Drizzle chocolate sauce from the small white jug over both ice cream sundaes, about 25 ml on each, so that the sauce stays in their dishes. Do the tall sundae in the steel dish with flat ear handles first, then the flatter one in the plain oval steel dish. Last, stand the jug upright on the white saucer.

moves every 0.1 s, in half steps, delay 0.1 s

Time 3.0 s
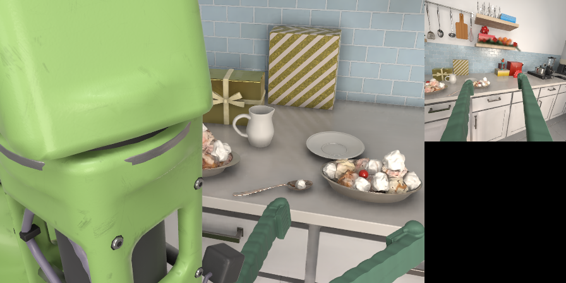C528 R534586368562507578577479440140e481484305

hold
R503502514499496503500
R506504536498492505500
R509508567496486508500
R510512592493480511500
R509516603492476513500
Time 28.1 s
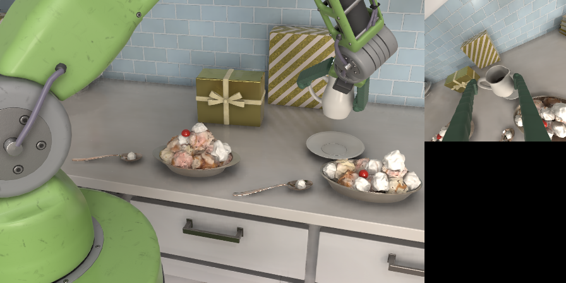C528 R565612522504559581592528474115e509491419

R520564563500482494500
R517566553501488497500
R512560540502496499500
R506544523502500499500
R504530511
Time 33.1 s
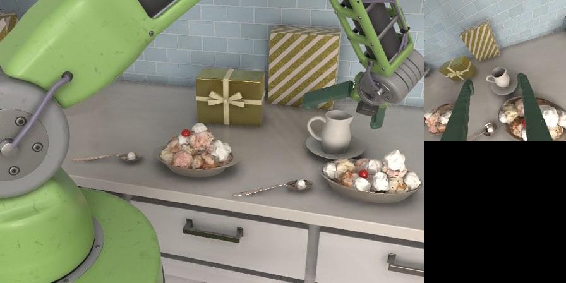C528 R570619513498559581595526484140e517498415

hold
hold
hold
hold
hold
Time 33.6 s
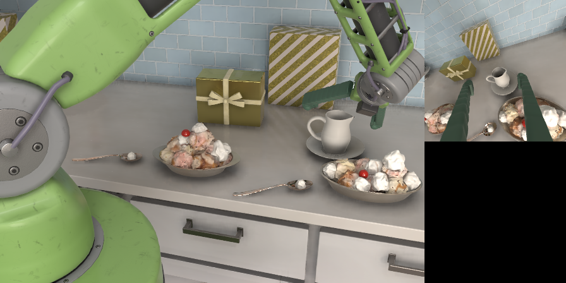C528 R570619513498559581595526484140e517498415

hold
hold
hold
hold
hold
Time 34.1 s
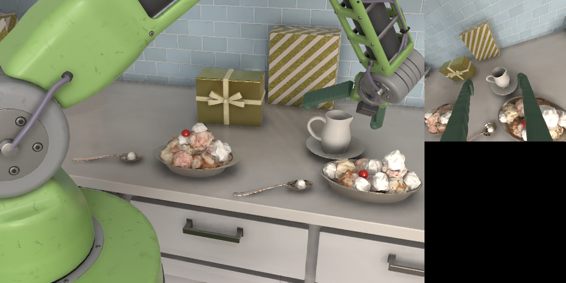C528 R570619513498559581595526484140e517498415

done
